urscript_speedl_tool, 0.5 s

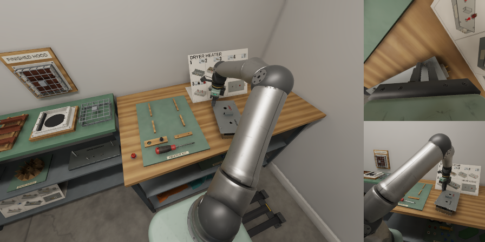R 196 575 670, 0 100 0, 34 0 94, 16. Camera 641, 0 74 67, 100 0 0

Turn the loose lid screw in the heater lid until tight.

speedl(in_tool([0.000, 0.000, 0.000, -0.01, 0.00, -1.96]), a=5)
rq_move(218)
